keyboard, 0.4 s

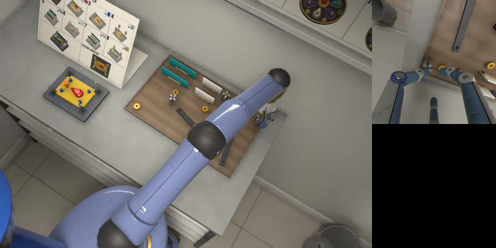R 346 1125 544, 4 100 5, -76 0 65, 63, tips 0 -21 146, 16 12 147, -67 39 147. Base. Camera 2079, 7 91 40, 100 -7 0

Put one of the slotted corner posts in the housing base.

> d19 f14 s2
